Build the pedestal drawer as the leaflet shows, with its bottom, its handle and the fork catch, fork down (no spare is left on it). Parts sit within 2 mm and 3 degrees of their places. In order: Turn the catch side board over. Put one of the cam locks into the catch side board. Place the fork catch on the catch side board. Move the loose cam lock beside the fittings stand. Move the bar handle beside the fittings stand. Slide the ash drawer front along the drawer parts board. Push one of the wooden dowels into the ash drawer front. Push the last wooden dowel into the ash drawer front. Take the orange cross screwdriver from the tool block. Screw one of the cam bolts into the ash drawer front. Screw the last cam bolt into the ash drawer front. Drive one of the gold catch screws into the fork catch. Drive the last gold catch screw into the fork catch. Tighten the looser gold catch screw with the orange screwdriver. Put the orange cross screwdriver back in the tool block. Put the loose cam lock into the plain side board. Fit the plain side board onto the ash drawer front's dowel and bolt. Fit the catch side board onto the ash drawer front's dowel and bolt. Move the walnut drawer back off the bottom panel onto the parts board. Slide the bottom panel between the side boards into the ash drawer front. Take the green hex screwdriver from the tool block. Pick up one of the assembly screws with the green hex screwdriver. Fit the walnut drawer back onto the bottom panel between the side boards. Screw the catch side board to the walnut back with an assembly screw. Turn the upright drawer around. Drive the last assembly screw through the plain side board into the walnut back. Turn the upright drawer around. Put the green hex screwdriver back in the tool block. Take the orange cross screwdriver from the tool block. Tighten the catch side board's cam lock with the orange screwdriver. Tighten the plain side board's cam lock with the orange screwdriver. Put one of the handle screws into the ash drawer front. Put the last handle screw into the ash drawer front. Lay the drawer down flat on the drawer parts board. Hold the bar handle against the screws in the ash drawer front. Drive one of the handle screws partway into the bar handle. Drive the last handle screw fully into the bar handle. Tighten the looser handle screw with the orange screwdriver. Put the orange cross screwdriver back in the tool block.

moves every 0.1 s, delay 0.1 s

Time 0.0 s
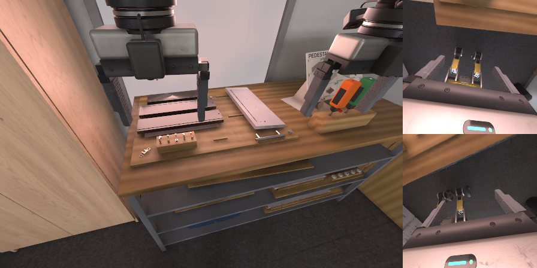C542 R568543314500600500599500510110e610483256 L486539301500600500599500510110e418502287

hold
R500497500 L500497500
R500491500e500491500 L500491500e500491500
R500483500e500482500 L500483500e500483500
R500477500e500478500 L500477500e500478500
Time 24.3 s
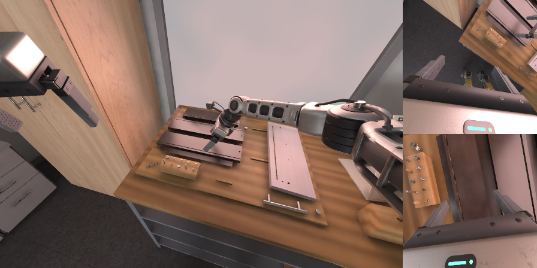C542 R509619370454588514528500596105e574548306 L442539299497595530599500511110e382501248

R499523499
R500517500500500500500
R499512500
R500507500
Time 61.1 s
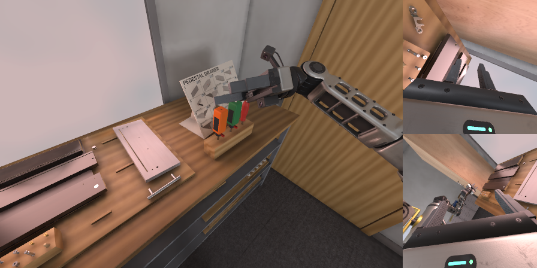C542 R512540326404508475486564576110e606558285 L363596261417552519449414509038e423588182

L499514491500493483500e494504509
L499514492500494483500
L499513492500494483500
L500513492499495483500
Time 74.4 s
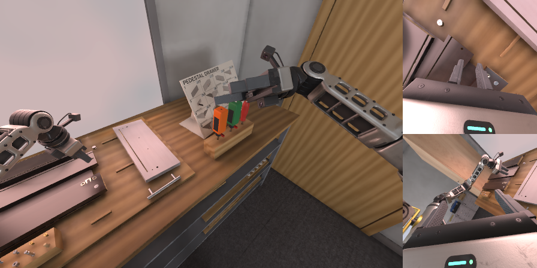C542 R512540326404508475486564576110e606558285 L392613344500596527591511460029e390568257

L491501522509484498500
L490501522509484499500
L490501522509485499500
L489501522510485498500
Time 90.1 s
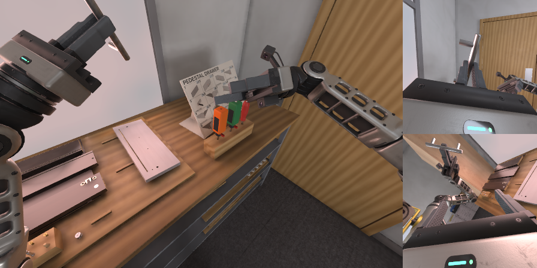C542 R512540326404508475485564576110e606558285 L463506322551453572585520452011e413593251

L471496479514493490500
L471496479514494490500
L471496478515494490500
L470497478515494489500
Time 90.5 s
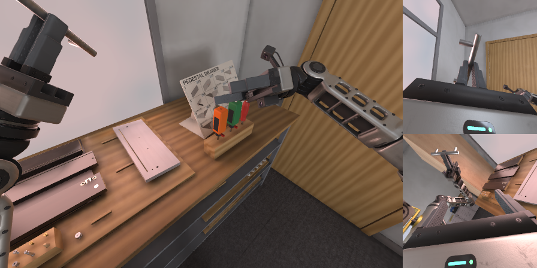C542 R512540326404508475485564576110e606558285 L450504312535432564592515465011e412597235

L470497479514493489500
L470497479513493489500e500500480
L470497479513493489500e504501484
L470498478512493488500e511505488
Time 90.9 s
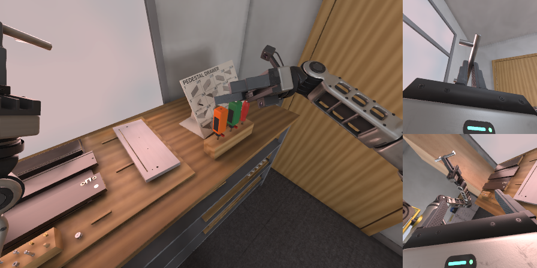C542 R512540326404508475485564576110e606558285 L437503303517416551597506477011e410597223

L470498478512493488500e517508492
L470498479512492488500e520509496
L470499479511492487500e521509499
L470499478511492487500
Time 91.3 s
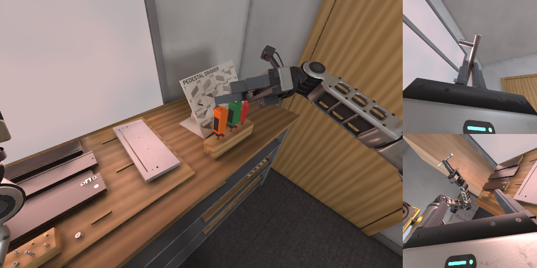C542 R512540326404508475485564576110e606558285 L423502293496406535599492488011e416600219

L470499477511492488500
L470500478511492488500
L470500478511492487500
L470500478511492487500
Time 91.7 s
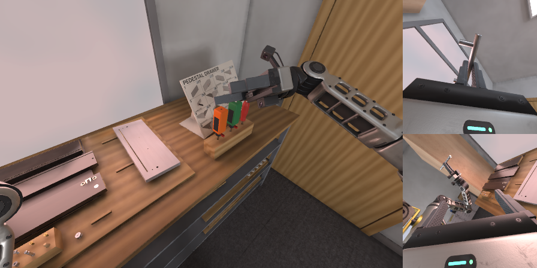C542 R512540326404508475486564576110e606558285 L408502282472405515596472498011e428604221

L471501477511492488500
L471501477511492488500
L471501478511492487500
L471502478510493486500
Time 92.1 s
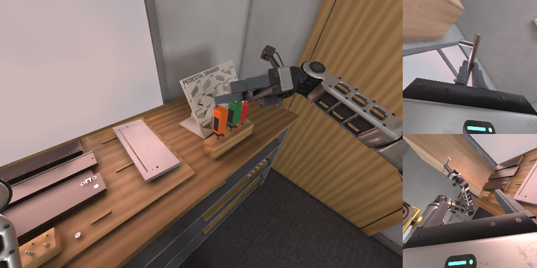C542 R512540326404508475486564576110e606558285 L395503272454411495589454503011e437605231

L471502478509494485500e518498529
L470502477509494485500e516495533
L470503477509493485500
L471503478509494485500
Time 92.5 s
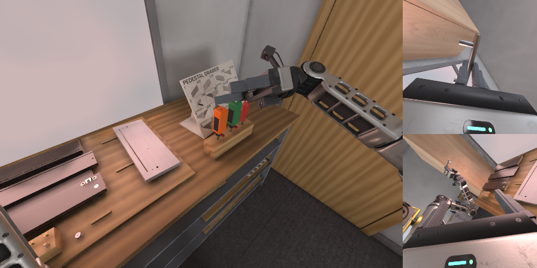C542 R512540326404508475486564576110e606558285 L384503263439424479577437504011e442604241

L472503479509494485500
L472503478508494485500
L472503478508494485500
L473504478509494485500
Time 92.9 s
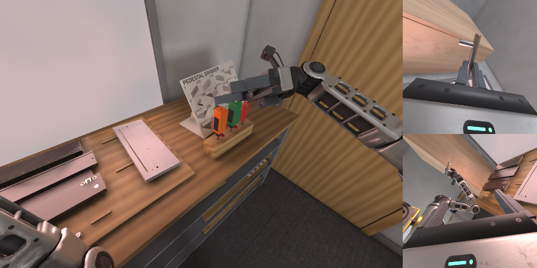C542 R512540326404508475486564576110e606558285 L369505252425446462558419500011e448594264

L475507481509494485500
L479511484508494485500
L486520488508495484500
L492528493508496484500
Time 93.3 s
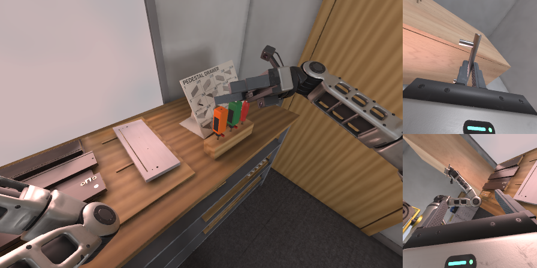C542 R512540326404508475486564576110e606558285 L360509245420467450541409494011e446585276

L497533497508498484500
L500536499509498484500
L501538499509498484500e512493505
L500538500508498484500e505498501
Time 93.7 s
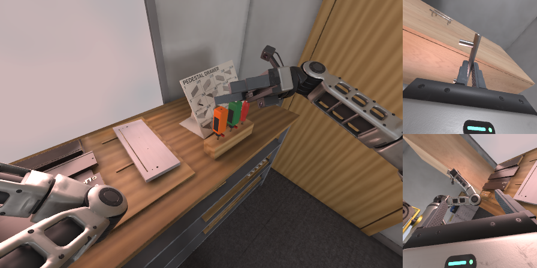C542 R512540326404508475486564576110e606558285 L358525243417498444515403482011e452579281

L500538500508499484500e500500500
L501538500508499484500e501497503
L502537500508499484500e503491506
L502537501509499484500
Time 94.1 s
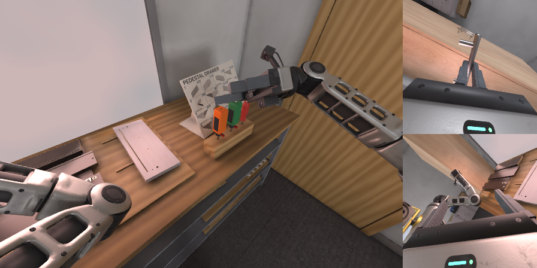C542 R512540326404508475486564576110e606558285 L358540242420521444494404472011e453579282

L502538501509498484500
L502538501508498483500
L502537501508499483500
L502534500508499485500
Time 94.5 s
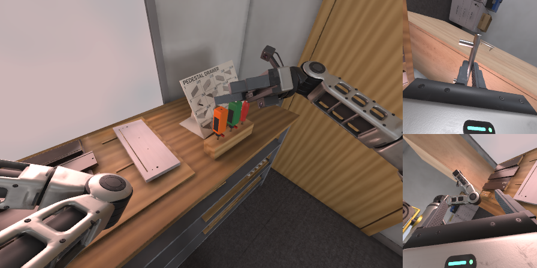C542 R512540326404508475486564576110e606558285 L359557243430547446472413459011e453574285

L502520500505499491500
L501506501
hold
hold
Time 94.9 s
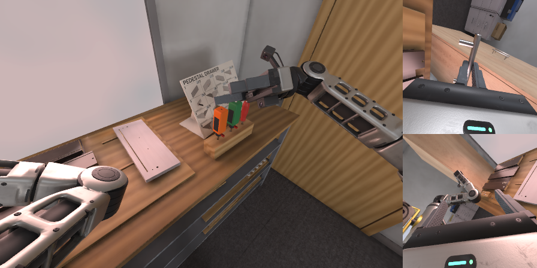C542 R512540326404508475486564576110e606558285 L359566243439561450460421453011e452572287

L501516500505500494500
L502532501509501487500
L502537502510502485500
L503537503511502485500
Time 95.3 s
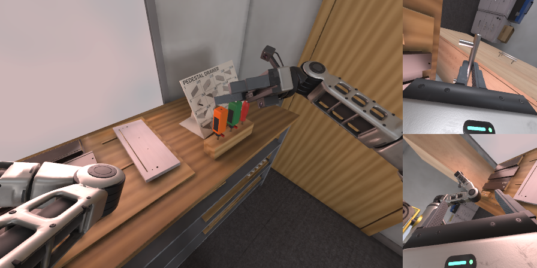C542 R512540326404508475486564576110e606558285 L360573243445570454453429448011e450570288

L504536503511502485500
L503536502511502486500
L503536503511502486500
L504536503511502485500
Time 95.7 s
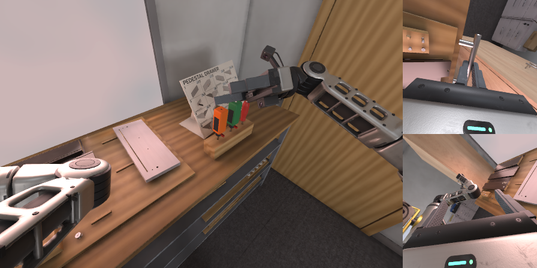C542 R512540326404508475486564576110e606558285 L361590244461587469438451440011e444568290

L504535503511502485500
L503535503511502486500
L503535503511502486500
L504535503511502486500
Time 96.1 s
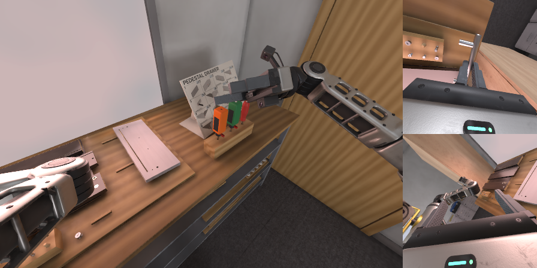C542 R512540326404508475486564576110e606558285 L362606246482597485427477435011e434567289

L503537502509502489500
L502538501506501492500
L501533500503500496500
L501526500
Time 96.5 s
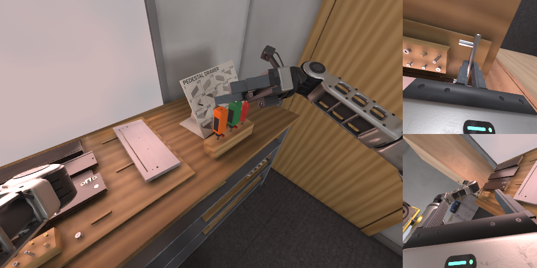C542 R512540326404508475486564576110e606558285 L364625247500600499423500436011e425570285

L501516500
L500508500
hold
L500500500500500500526
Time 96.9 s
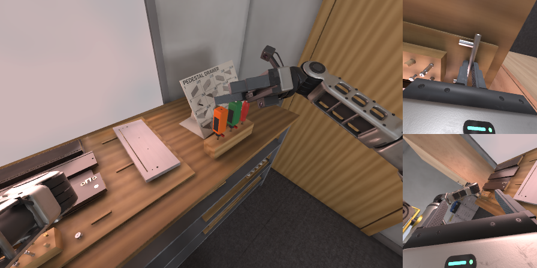C542 R512540326404508475486564576110e606558285 L364631247500600500424500435011e426572284

hold
hold
hold
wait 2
L500494500
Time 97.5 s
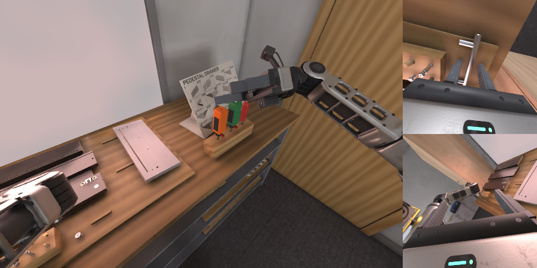C542 R512540326404508475486564576110e606558285 L364631247500600500424500435037e426572284

L500485500
L500475500
L500469500
L500473500
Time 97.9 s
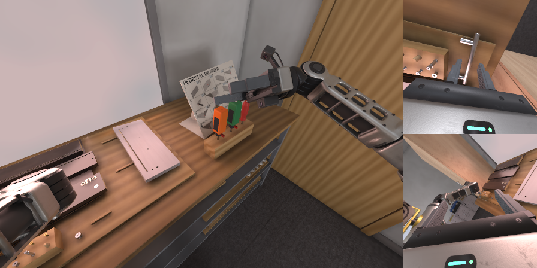C542 R512540326404508475486564576110e606558285 L364625247500600500424500436037e425570285

L500482500
L499491500
hold
L500500500
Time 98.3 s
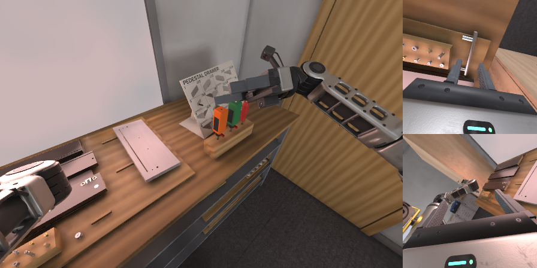C542 R512540326404508475485564576110e606558285 L364616247500600500424500436037e424566286

hold
B500500501
B500500508
B500500521
R499500500 L500500499 B500500535
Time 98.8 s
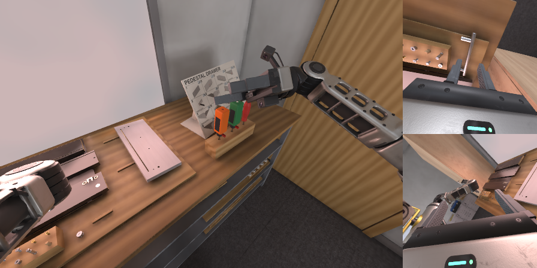C542 R512540326404508475485564576110e606558285 L364616247500600500424500435037e424566286

B500500548
R499500500 L499500499 B500500559
R499500500 L499500499 B500500566
B500500570
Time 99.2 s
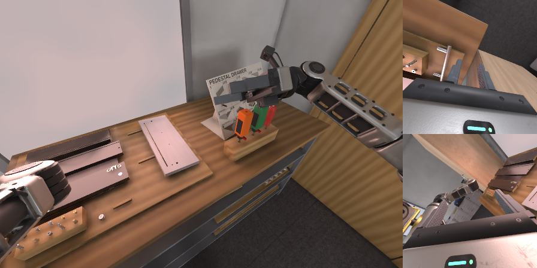C542 R512540326404508475485564576110e608558282 L364616246500600500424500435037e426566288

L500501499 B500500571
B500500568
L500500500 B500500563
B500500554
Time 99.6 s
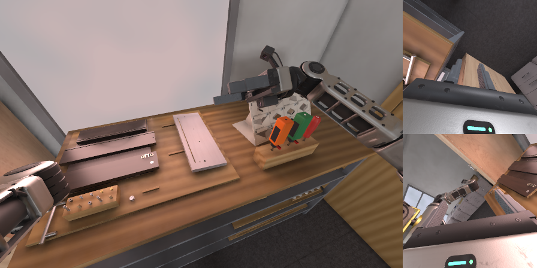C542 R512540326404508475485564576110e608558282 L364616246500600500424500435037e425566288

B500500543
B500500529
R501500500 L501500501 B500500515
R502500500 L501500502
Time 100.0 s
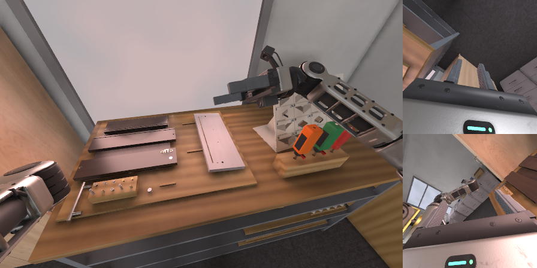C542 R512540326404508475485564576110e606558284 L364616246500600500424500435037e424566287

hold
hold
hold
R500501501500500500460
R500505504500501498460
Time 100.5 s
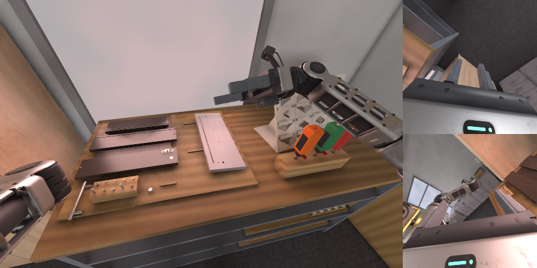C542 R512540326404508475486564576110e606558285 L364616247500600500424500435037e424566286

R501511508500503495462
R501520514500506490500
R502528520499508487500
R503532523499509486500
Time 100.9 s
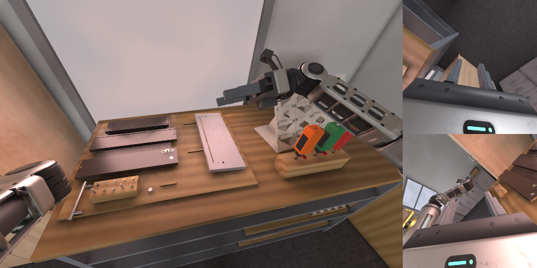C542 R512545330403516479494564576066e606557285 L364616247500600500424500435037e424566286

R503533524500510485500
R503533524501510484500
R503533524501509485500e497493506
R503533524502509485500e497492506
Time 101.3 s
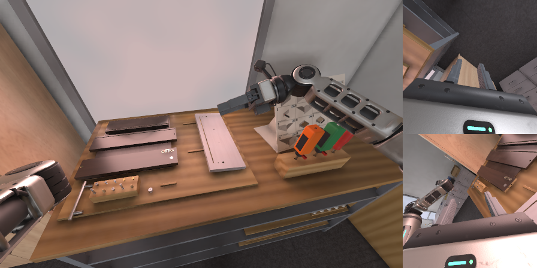C542 R514559340407537493520563575066e606555287 L364616247500600500424500435037e424566286

R504534524502510485500
R504534524503510485500
R505534525504510485500
R505534526504510484500
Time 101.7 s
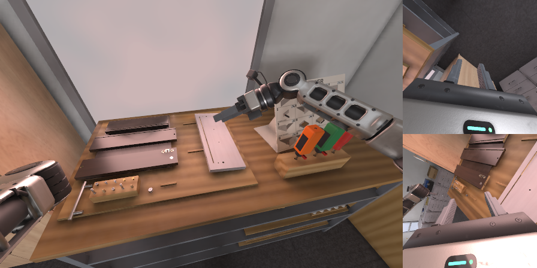C542 R515575351418557507544554572066e603552290 L364616247500600500424500435037e424566287

R505534526505509484500
R505534526506509485500
R506534525506509486500
R506533525507508486500e486498510
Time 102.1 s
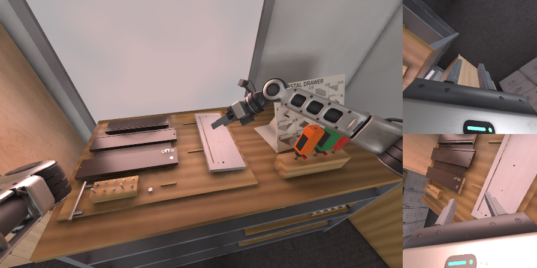C542 R518590362436573522564536568066e598552294 L364616247500600500424500435037e424566286

R506532526508508485500
R506531525509507486500
R505530523509506487500
R504523517507505490500
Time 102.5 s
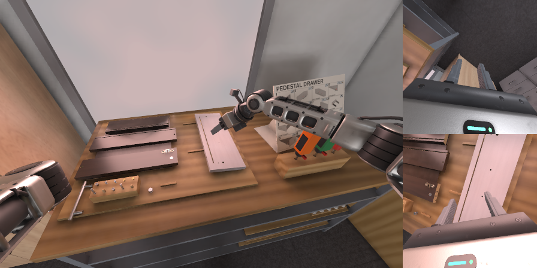C542 R520604373456582538577513562066e591552298 L364616247500600500424500435037e424566286

R502514511504503494500
R501507505502502497500
hold
R500500500
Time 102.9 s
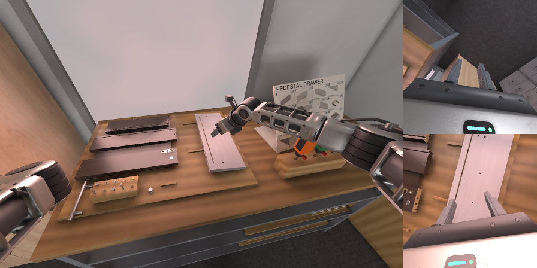C542 R521611379467583546581500559066e586554300 L364616247500600500424500435037e424566286

hold
R500501500
R499507499
R498515499
R498523499
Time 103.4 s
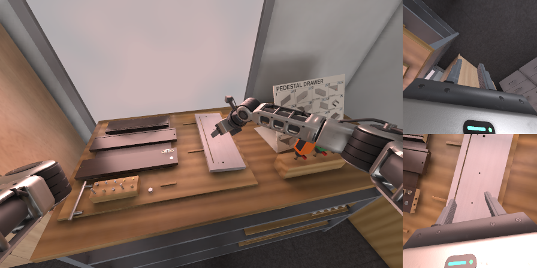C542 R521613379467583546581500559066e586555300 L364616247500600500424500435037e424566286

R498527499
R499525499
R499518500
R500512499
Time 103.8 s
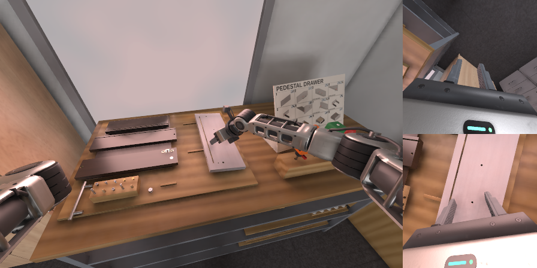C542 R520624378467583546581500559066e582561299 L364616247500600500424500435037e424566286

R501512496
R501514489
R501514480e511502495
R502515471e515502492
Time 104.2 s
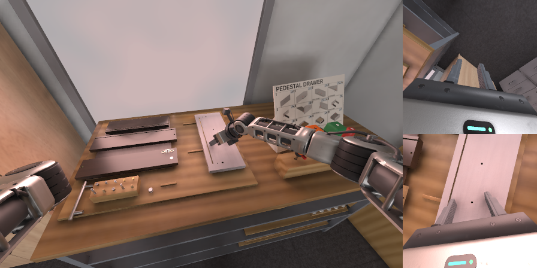C542 R520624378466581548581500558066e584561299 L364617247500600500424500435037e424566287

R502515466e517504489
R502515464e516505489
R502515464
R501514465
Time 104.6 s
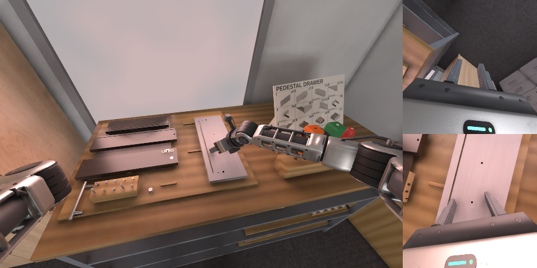C542 R520624365466581549581499558066e593561294 L364616247500600500424500435037e424566287

R500514464
R500514464
R501513464
R501513464
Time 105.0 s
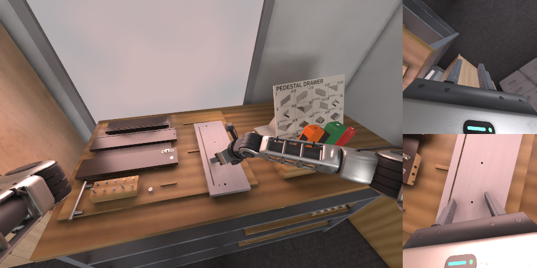C542 R520625352467581549581498558066e599563288 L364616247500600500424500435037e424566287

R501512464
R501512464
R500512465e508503490
R501511466e507502491
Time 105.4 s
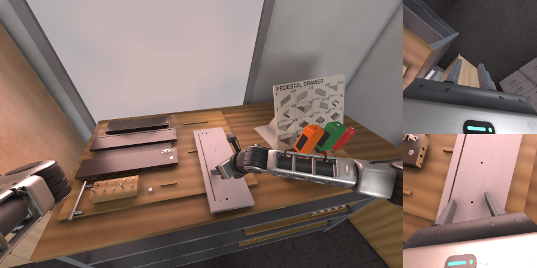C542 R520625340467581549581498558066e602565284 L364616247500600500424500435037e424566287

R501511468
R501510475
R501510482
hold
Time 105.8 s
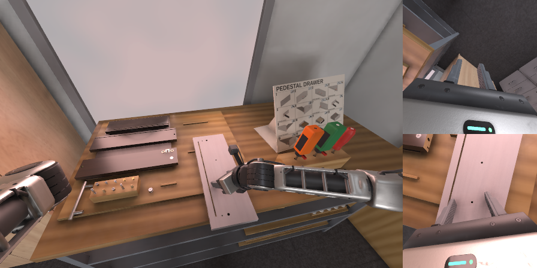C542 R520626328467581548581498558066e605566281 L364617247500600500424500435037e424566287

hold
hold
R501504495
R501497495
